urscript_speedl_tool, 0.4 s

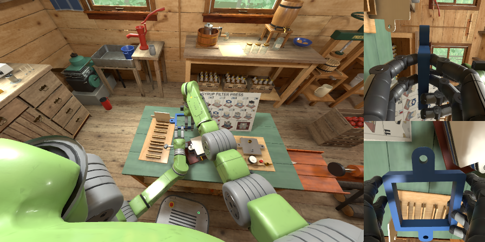R 46 654 492, 1 100 0, 1 0 -100, 125, tips 18 -71 147, 18 70 147, -18 71 147, -18 -71 147. L -16 663 433, -2 0 100, 0 -100 0, 11, tips 19 12 146, 18 -14 146, -18 -14 146, -18 13 146. Base. Camera 837, 0 80 60, 100 0 0

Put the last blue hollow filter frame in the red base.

speedl(in_tool([0.000, 0.000, 0.000, 0.00, 0.00, 0.00]), a=5) # right
rq_move(51) # right
set_thumb([0.000, 0.032, 0.009]) # right
set_index([0.000, -0.055, 0.011]) # right
set_middle([0.000, -0.058, 0.012]) # right
set_ring([0.000, 0.054, 0.012]) # right
speedl(in_tool([0.000, 0.000, 0.000, 0.00, 0.00, 0.00]), a=5) # left
rq_move(255) # left
set_thumb([0.000, 0.000, 0.000]) # left
set_index([0.000, 0.000, 0.000]) # left
set_middle([0.000, 0.000, 0.000]) # left
set_ring([0.000, 0.000, 0.000]) # left
set_base([0.000, 0.000, 0.000])
